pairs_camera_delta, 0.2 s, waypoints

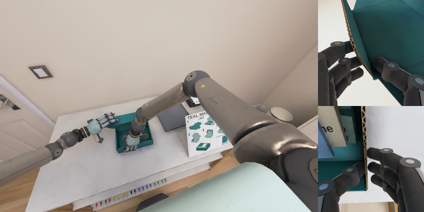R -196 264 748, -38 73 57, 36 68 -64, 1, tips 0 -16 144, 23 3 145, 0 3 145, -23 5 145. L -275 80 716, 73 -37 58, -38 48 79, 13, tips 0 13 141, 23 -26 147, 0 -18 145, -23 -18 145. Base. Head -20 47. Camera 1599, 0 -68 -73

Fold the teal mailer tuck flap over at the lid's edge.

R: position x=+0 y=+2 z=-1 rotation rx=-0.2 ry=-0.1 rz=-0.1 grip=-1 thumb thumb_x=+0 thumb_y=+16 thumb_z=-6 index index_x=+0 index_y=-5 index_z=-2 middle middle_x=+0 middle_y=-5 middle_z=-2 ring ring_x=+0 ring_y=-5 ring_z=-2 | L: position x=+1 y=+6 z=+4 rotation rx=+8.0 ry=-3.7 rz=+6.2 grip=-10 thumb thumb_x=+0 thumb_y=-6 thumb_z=-2 index index_x=+0 index_y=+13 index_z=-3 middle middle_x=+0 middle_y=+5 middle_z=-1 ring ring_x=+0 ring_y=+4 ring_z=-1 | base forward=+0 left=+0 turn_left=+0.0
